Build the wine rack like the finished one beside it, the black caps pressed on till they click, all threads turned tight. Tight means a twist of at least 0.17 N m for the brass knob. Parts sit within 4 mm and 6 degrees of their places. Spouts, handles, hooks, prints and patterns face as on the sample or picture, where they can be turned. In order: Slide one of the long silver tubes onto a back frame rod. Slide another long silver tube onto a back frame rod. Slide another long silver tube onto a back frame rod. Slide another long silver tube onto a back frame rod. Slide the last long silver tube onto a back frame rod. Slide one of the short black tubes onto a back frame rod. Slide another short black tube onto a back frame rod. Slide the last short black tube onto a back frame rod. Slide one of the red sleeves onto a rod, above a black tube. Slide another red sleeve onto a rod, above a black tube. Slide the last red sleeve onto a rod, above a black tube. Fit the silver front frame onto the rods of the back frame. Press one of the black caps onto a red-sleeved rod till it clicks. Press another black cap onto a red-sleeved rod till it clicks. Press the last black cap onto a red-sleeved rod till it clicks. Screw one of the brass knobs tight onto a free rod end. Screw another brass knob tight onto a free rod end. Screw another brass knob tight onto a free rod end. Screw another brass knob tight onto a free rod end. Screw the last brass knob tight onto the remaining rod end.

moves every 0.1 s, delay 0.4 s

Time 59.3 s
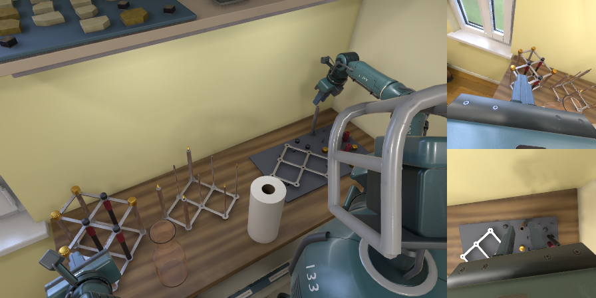C544 R592683509481594528582500557029e624630422 L423651328446550568578500563000e459631216

hold
R500507500
R501515500
R501523500
R500525500
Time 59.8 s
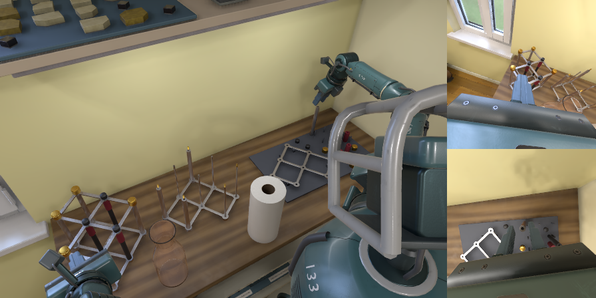C544 R592684509481594528582500557029e624630422 L423651328446550568578500562000e459631216

R499522500
R500515500
R500507500
hold
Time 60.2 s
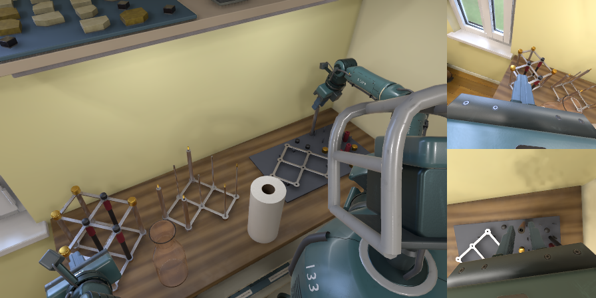C544 R592692509481594528582500557029e624630422 L423651328446550568578500562000e459631216

hold
hold
hold
hold
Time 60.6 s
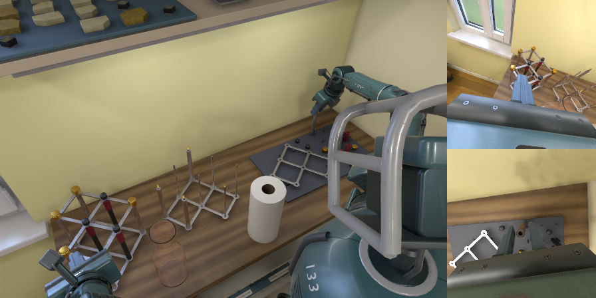C544 R592696509481594528582500557029e623631423 L423651328446550568578500563000e459631216

R501499501
hold
R500499500
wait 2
R500500500500500500478
hold
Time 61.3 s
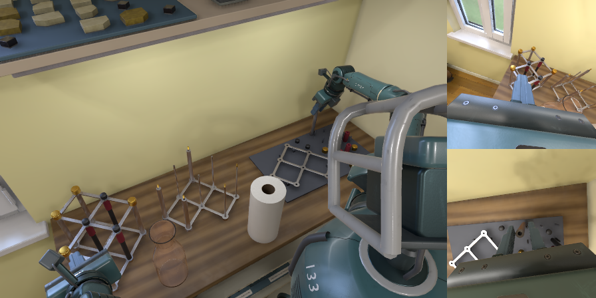C544 R592696509481594528582500557029e623631423 L423651328446550568578500563000e459631216

hold
hold
hold
hold
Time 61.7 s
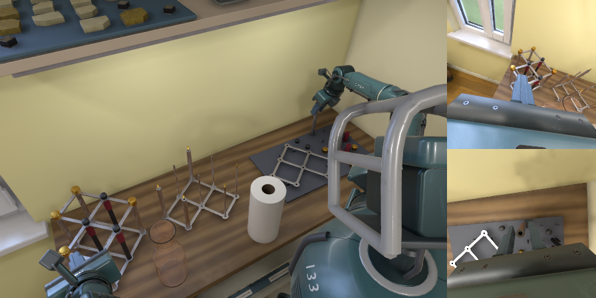C544 R592695509481594528582500557020e623631423 L423651328446550568578500563000e459631216

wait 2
R500486500
R500471500
R498457497
R493451493
R482458482
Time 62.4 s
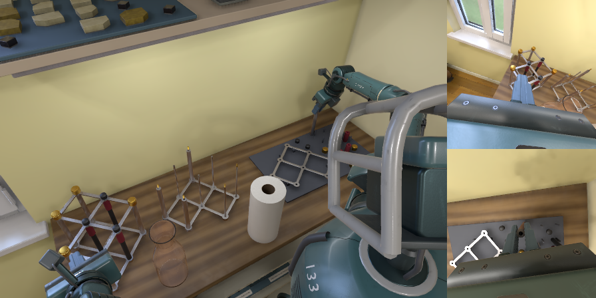C544 R592695509481594528582500557013e623631423 L423651328446550568578500563000e459631216

R472469470
R465479462
R463484461
R462487460
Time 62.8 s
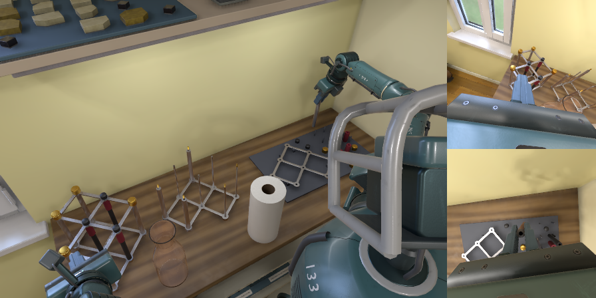C544 R590678507481594528582500557013e626629421 L423651328446550568578500563000e459631216

R462487460e501503501
R462487459
R461486460499500501500
R462487460
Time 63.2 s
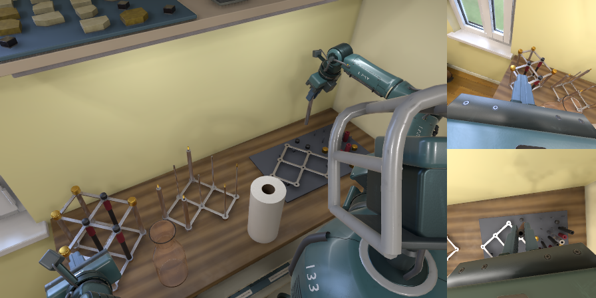C544 R575669492481594528582499557013e631628418 L423651328446550568578500563000e459631216

R462487460
R462487460
R462486460
R462486460
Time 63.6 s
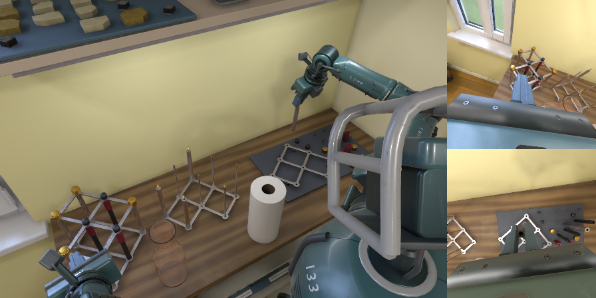C544 R559663476481594528582500557013e628629419 L423651328446550568578500563000e459631216

R462487460
R462487460e467496512
R462486460e463493512
R463486459
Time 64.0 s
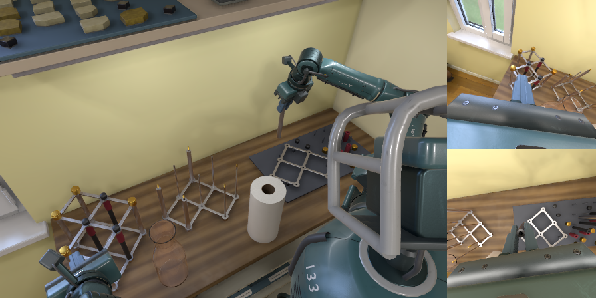C544 R543658460481594528582499557013e620629425 L423651328446550568578500563000e459631216

R463487460
R462487459
R464489461
R473498470
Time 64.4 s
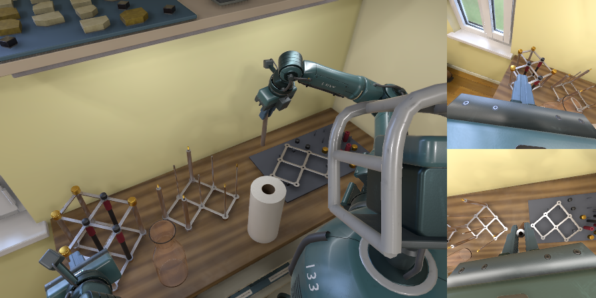C544 R527652444481594528582499557013e604627430 L423651328446550568578500563000e459631216

R483506481
R492507492
hold
hold
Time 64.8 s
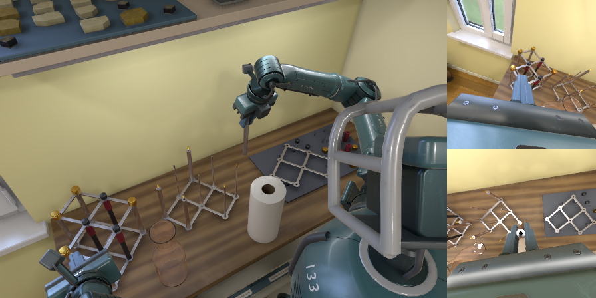C544 R513648430481594528582499557013e589625433 L423651328446550568578500563000e459631216

R500500500
hold
R500502500
R501505501
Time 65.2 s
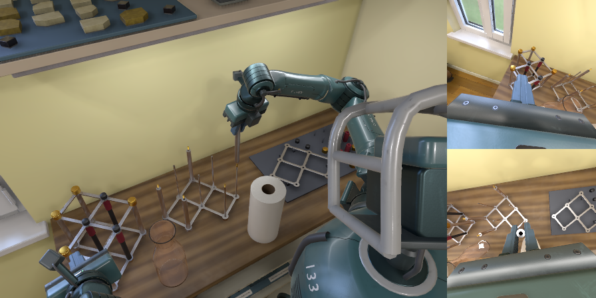C544 R508650425481594528582499557013e584625433 L423651328446550568578500562000e459631216

R501506501
R501506501
R500508500
R500511500
R500508500
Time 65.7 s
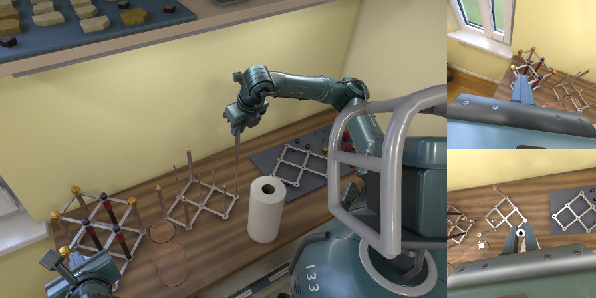C544 R508651425481594528582499557013e584625433 L423651328446550568578500563000e459631216

R500503500
hold
hold
R500508500
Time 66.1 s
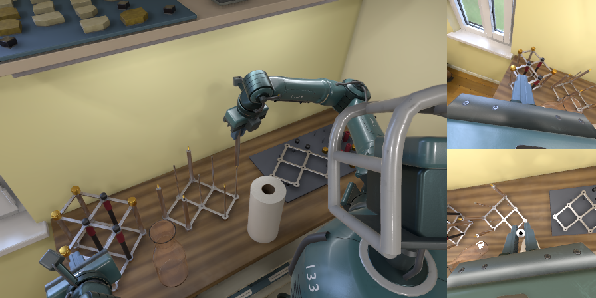C544 R508655426481594528582499557013e585627433 L423651328446550568578500563000e459631216

R500518500
R500530500
R500538500e507509500
R500542500e508509500
R501543500
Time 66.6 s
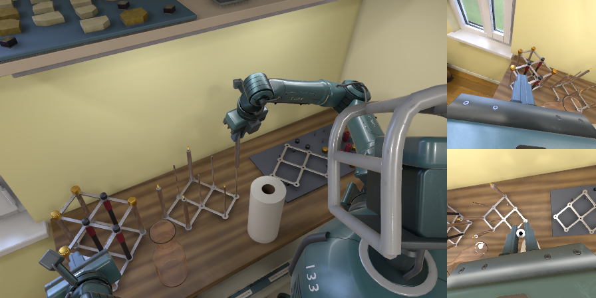C544 R508658425481594528582499557013e586628433 L423651328446550568578500563000e459631216

R501542500
R500542500
R500538500
R500532500
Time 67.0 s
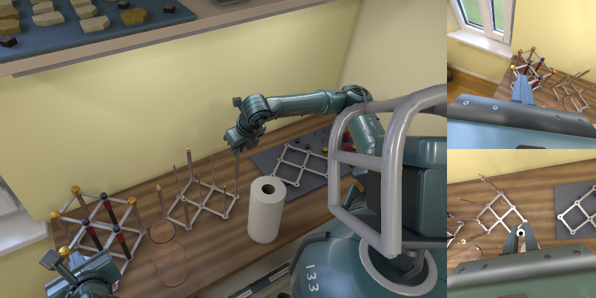C544 R508675426481594528582499557013e589632433 L423651328446550568578500562000e459631216

R500523500
R500514500
R500506500
R500502500
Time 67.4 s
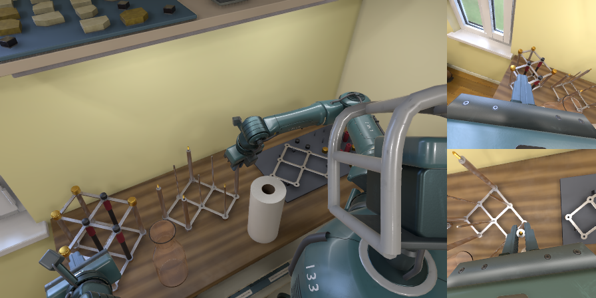C544 R508691425481594528582499557013e590637433 L423651328446550568578500563000e459631216

hold
hold
R500501500500500500515
hold
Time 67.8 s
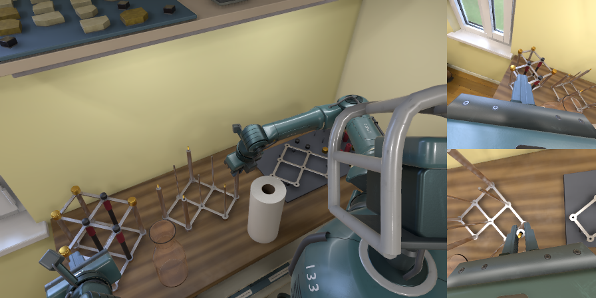C544 R508695425481594528582499557013e589639433 L423651328446550568578500563000e459631216

hold
hold
hold
hold
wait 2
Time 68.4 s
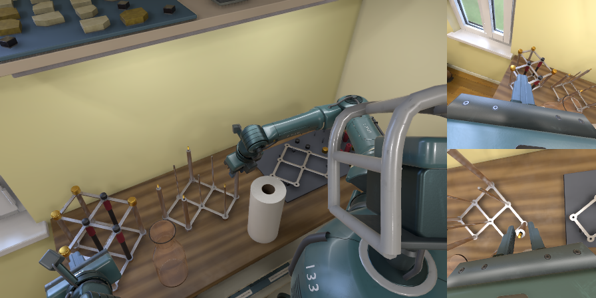C544 R508695425481594528582499557028e589639433 L423651328446550568578500563000e459631216

hold
R500486500
R501471500
R503458502501501500500
R508455506500503500500
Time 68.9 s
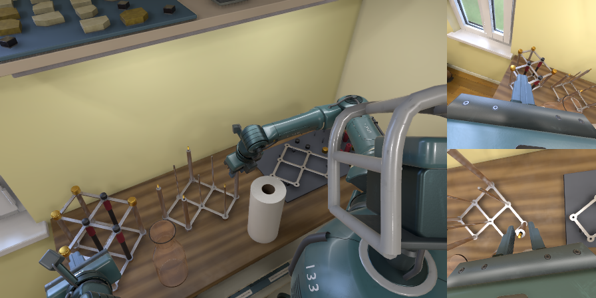C544 R508695425481594528582499557028e589639433 L423651328446550568578500563000e459631216

R522469517500508500500
R537490528500513500500
R545502534500515500500
R546503535500516500500
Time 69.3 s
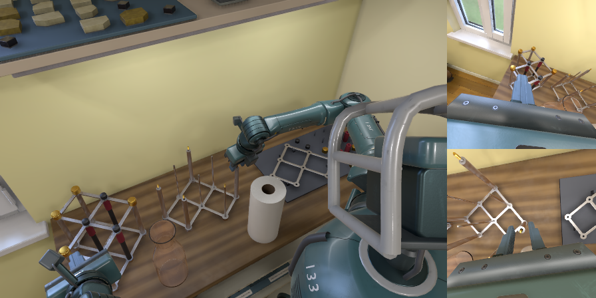C544 R509682426481594529583499556028e591634433 L423651328446550568578500563000e459631216

R546503535500516499500
R547503535500516499500
R547503534500516500500
R547502534500516500500
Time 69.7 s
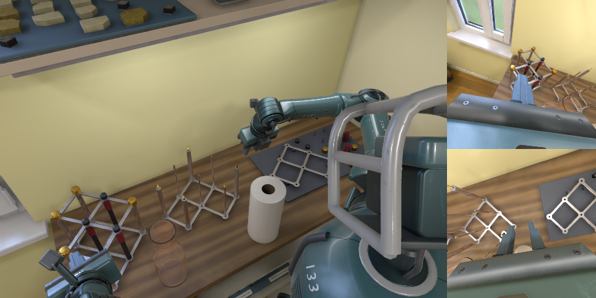C544 R522677435486594531590499543028e603633431 L423651328446550568578500562000e459631216

R546502534500516500500
R545503534500516500500
R546503534500516500500e523498486
R546502534500516500500e519500487
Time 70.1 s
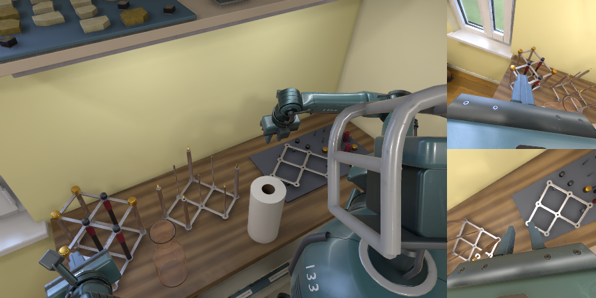C544 R542679449494594534598499521028e620630425 L423651328446550568578500562000e459631216

R546502533500516500500
R546503533500516499500
R546503533500516499500
R546502534500516500500
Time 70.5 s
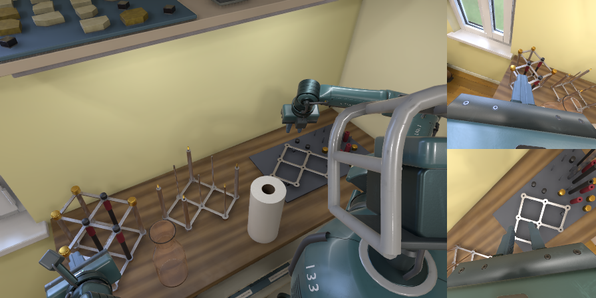C544 R564680464502594534600500495028e633628416 L423651327446550568578500562000e459631216

R546502533500516500500
R546503533500516500500
R546504532501516500500e499504502
R544505531501515499500
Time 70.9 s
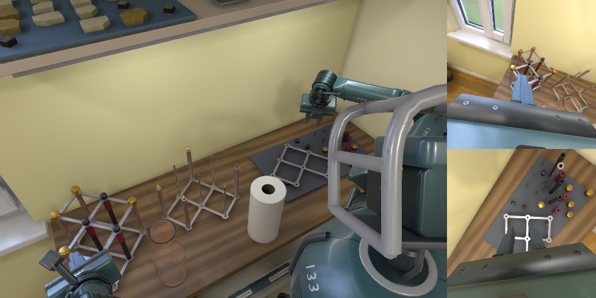C544 R584681477510594532596499473028e637627413 L423651328446550568578500562000e459631216

R535507525500512499500
R525508518500509500500
R512505510
hold
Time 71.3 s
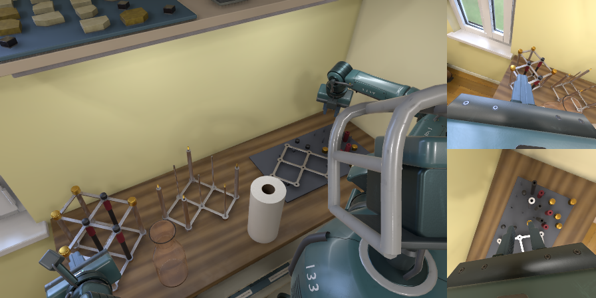C544 R603682489517594529587499451028e636627413 L423651328446550568578500562000e459631216

R500500500
hold
R500501500
R500506500
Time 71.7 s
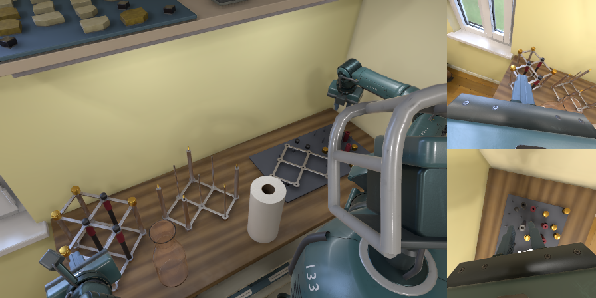C544 R612684496520594527582499442028e635627415 L423651328446550568578500563000e459631216

R500513500
R500520500
R499524500
R499521500
R500514500
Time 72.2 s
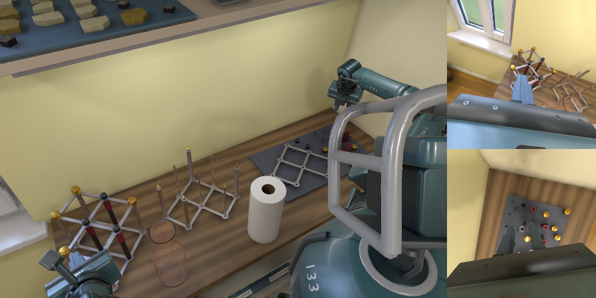C544 R612685496520594527582499442028e635627415 L423651327446550568578500563000e459631216

R500507500
hold
R500500500
hold
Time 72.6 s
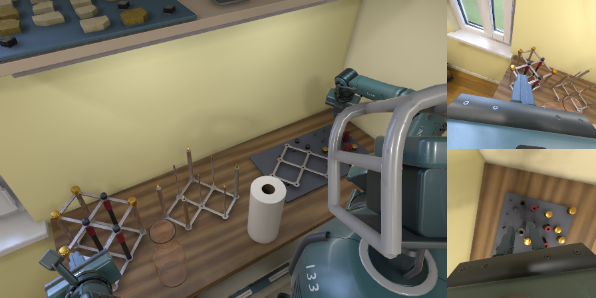C544 R612695496520594527582499442028e634628416 L423651328446550568578500562000e459631216

R500500500500500500479
R500500500
hold
hold
hold
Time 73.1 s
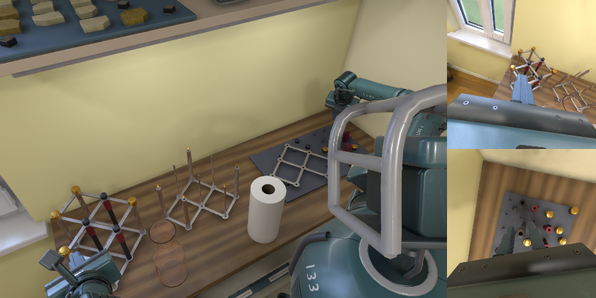C544 R612696496520594527582499442028e634628416 L423651328446550568578500563000e459631216

hold
hold
hold
R500486500
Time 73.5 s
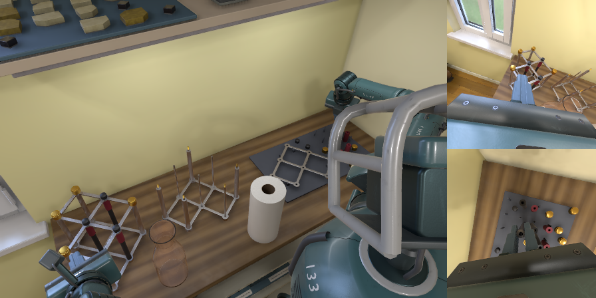C544 R612696496520594527582499442013e633628416 L423651328446550568578500563000e459631216

R500471500
R500456500
R499448500
R496444498e500502500
R491447494
R475463486
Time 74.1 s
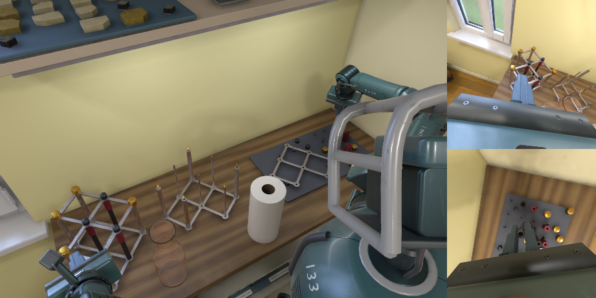C544 R612685496520594527582499442013e635627415 L423651328446550568578500563000e459631216

R460478479
R452489474
R451493472
R451494471
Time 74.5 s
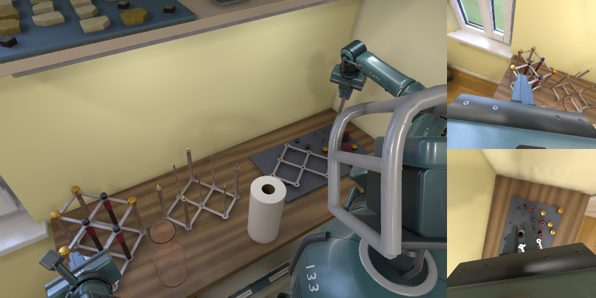C544 R608665493520594527582500442013e634627415 L423651328446550568578500563000e459631216

R451493471
R452493470
R453494469
R454494468
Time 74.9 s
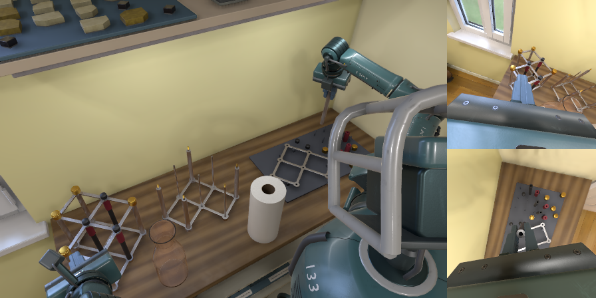C544 R587661483520594527582499442013e629628419 L423651328446550568578500563000e459631216

R456494468
R462494472
R470495476
R474495479
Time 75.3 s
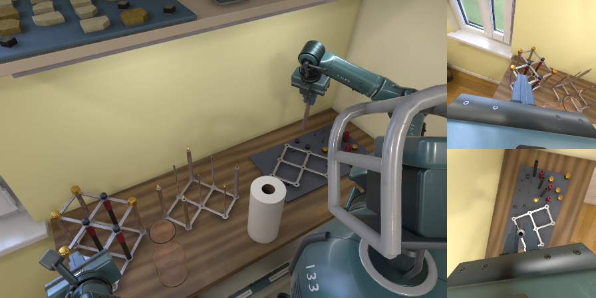C544 R567658471521594528582499442013e620629425 L423651328446550568578500563000e459631216

R472495476
R465493469e477475505 Le499500500
R461493463500500500500e470474505
R460493461e466477504
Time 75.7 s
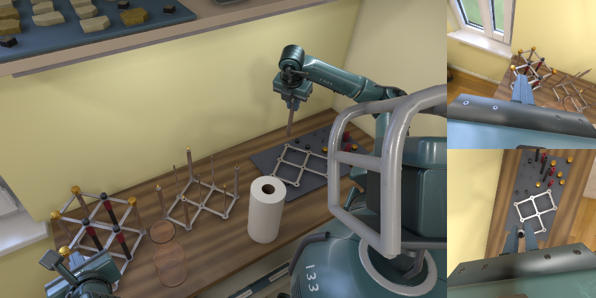C544 R553656461521594527582499442013e610629429 L423651328446550568578500563000e459631216

R461495460e463483503
R462493459e461479500
R462493458e462473496
R463493457e461467491
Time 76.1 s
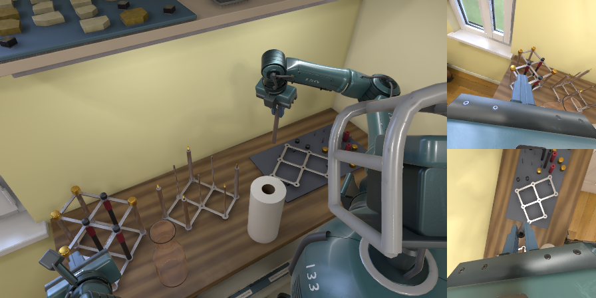C544 R538654447521594528582499442013e598620431 L423651327446550568578500563000e459631216

R464494457e461463486
R465494456e461460480
R465494456e460463476
R465493456e460467473
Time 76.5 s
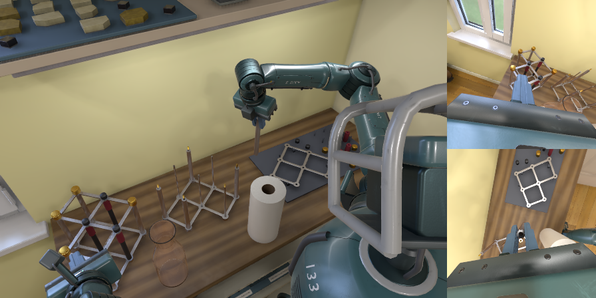C544 R521651430521594528582499442013e582609430 L423651328446550568578500563000e459631216

R470497462e465478476
R479503471
R488506484
R495504494
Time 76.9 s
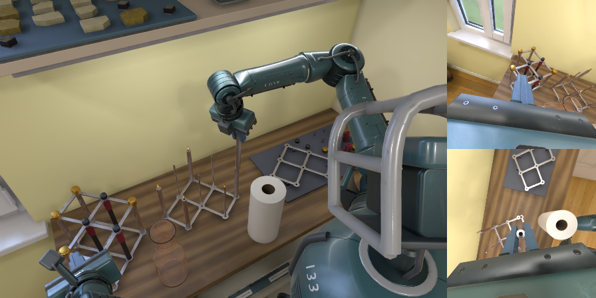C544 R506649413521594528582499442013e565594421 L423651328446550568578500563000e459631216

R499501499
hold
hold
R501504500
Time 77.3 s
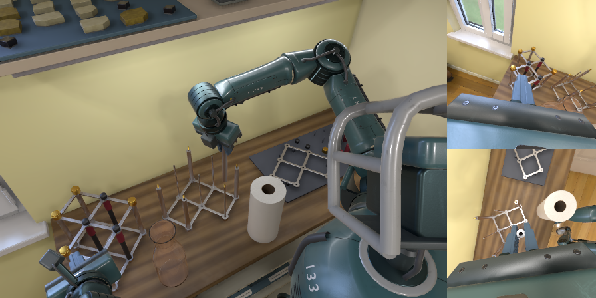C544 R500650405521594528582499442013e557591417 L423651328446550568578500563000e459631216

R501509500
R500513501
R500513501
R500509500
hold
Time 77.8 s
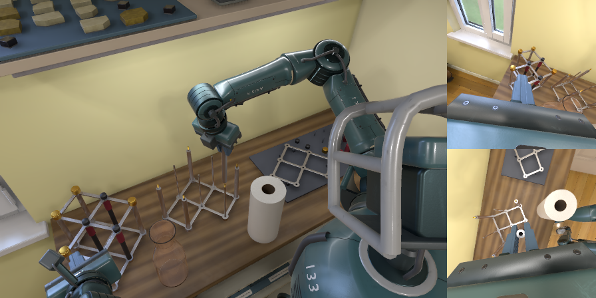C544 R500651405521594528582499442013e557592417 L423651328446550568578500563000e459631216

hold
hold
R500508500
R500518500
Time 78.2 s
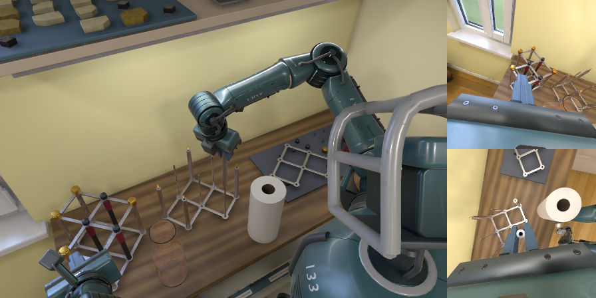C544 R500655405521594528582499442013e557593418 L423651328446550568578500563000e459631216

R500530500
R500538500
R500542500
R500543500
R500543500
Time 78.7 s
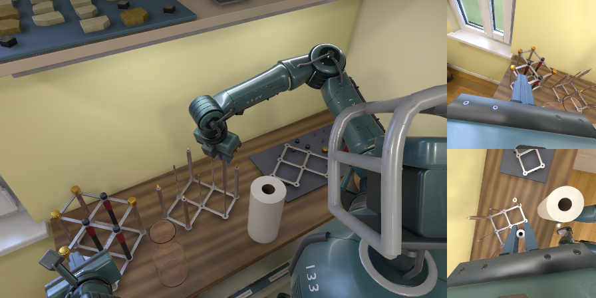C544 R500660405521594528582499442013e555596419 L423651328446550568578500563000e459631216

R500541500e490516501
R500538500e490514500
R500532500
R500523500
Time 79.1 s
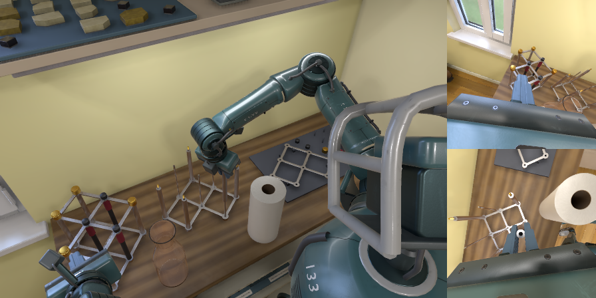C544 R500678405521594528582499442013e552604421 L423651328446550568578500563000e459631216

R500514500
R500506500
hold
hold
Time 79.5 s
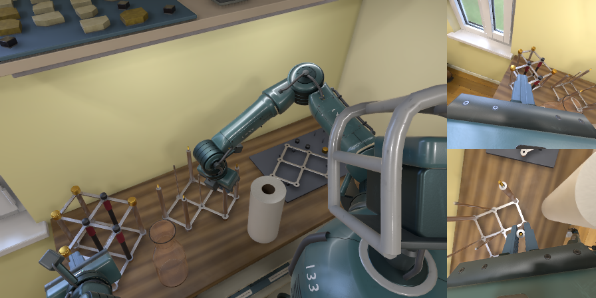C544 R500693405521594528582499442013e548609421 L423651328446550568578500563000e459631216

R500501500500500500516
hold
hold
hold
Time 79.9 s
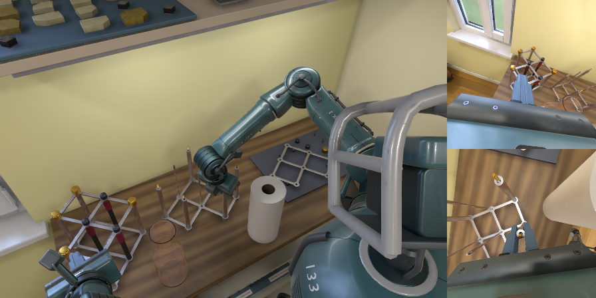C544 R500695405521594528582499442013e548610421 L423651328446550568578500562000e459631216

hold
hold
R500486500
R501471501
